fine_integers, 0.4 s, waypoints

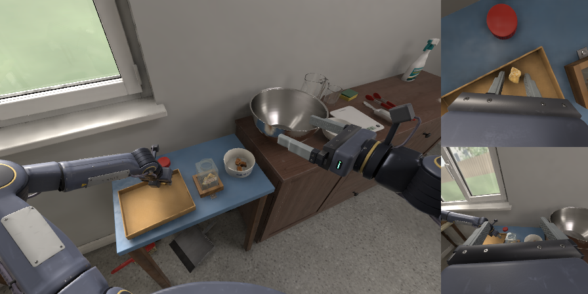R 388 -167 427, 74 66 -16, 65 -75 -8, 110. L 531 245 21, 32 -2 -95, -6 -100 0, 42. Base. Camera 53 2 707, 71 1 -71, 2 -100 0
38838,-16671,42682,-19607,-6569,-16208,11000,53130,24474,2071,30884,-879,5162,4205,0,0,0

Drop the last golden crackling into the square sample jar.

38869,-16670,42674,-19600,-6572,-16219,11000,53214,24479,1976,30866,-881,5276,1205,-9,-5,-6
